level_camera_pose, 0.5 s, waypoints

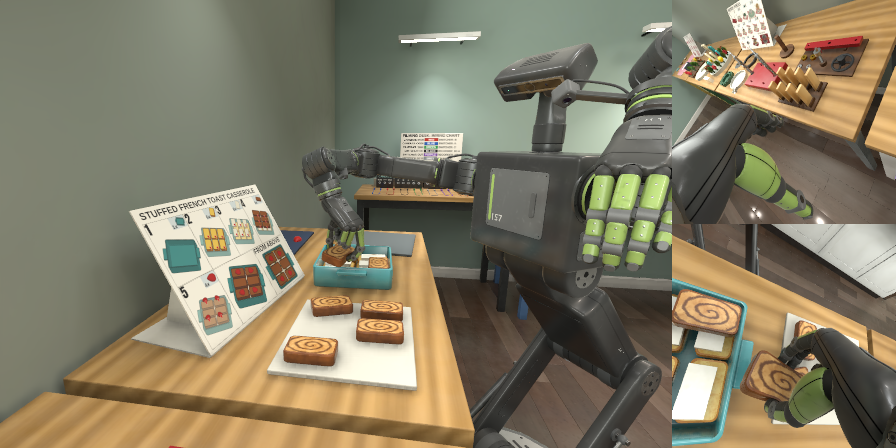R 14 267 841, -21 97 11, 84 24 -49, 43, tips 15 16 124, 24 74 126, 7 75 125, -10 40 63, -22 39 58. L 299 108 374, -1 100 0, 71 1 70, 96, tips 15 12 123, 21 -106 124, 4 -106 125, -13 -107 122, -28 -104 102. Base. Camera 1247, 0 23 97, 100 0 0
R503567460479597511584524451043t500500500i500500500m500500500r500500500l500500500 L575527343499600500571501570096t500500500i500500500m500500500r500500500l500500500 B500500500

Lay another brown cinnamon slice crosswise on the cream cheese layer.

R498571488470595504594531488039t500502499i500499500m500500499r500500501
